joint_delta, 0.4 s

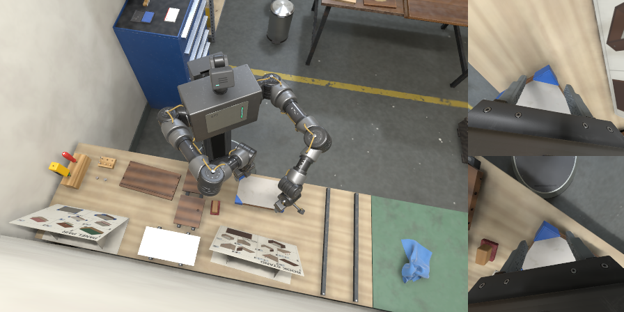R joints 102 -6 -109 120 -67 0 -159, 349 2 108, 0 0 -100, -21 98 0, 76. L joints 103 9 -122 80 -62 17 -6, 587 125 109, 0 0 -100, 22 -98 0, 76. Torso joints 733. Base. Camera 786 -252 1518, -36 16 -92, 38 92 1

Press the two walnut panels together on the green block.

R545512547606491521598510 L554561520647487481569510 B500500500
